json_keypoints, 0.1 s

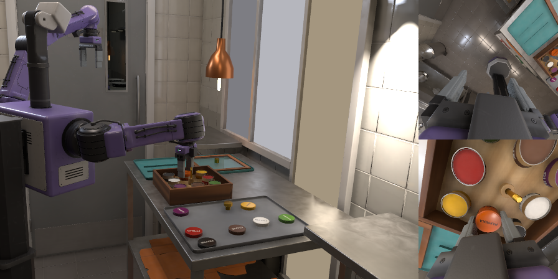R 568 -192 54, 0 0 -100, -99 -11 0, 54. L 496 310 473, 0 0 -100, 0 -100 0, 94. Base. Camera -670 -1158 561, 80 55 -22, 57 -82 4
{"right": {"points": [567.7, -191.2, 173.9, 604.7, -187.3, 54.0, 531.3, -195.7, 53.8]}, "left": {"points": [495.7, 309.8, 592.9, 496.0, 252.7, 472.9, 496.0, 366.7, 472.9]}, "base": [0.0, 0.0, 0.000]}

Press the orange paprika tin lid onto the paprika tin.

{"right": {"points": [569.2, -191.4, 164.5, 601.1, -188.1, 44.4, 536.9, -195.5, 44.5]}, "left": {"points": [498.6, 309.1, 592.1, 498.7, 252.2, 472.1, 498.7, 366.2, 472.1]}, "base": [0.1, 0.0, 0.000]}
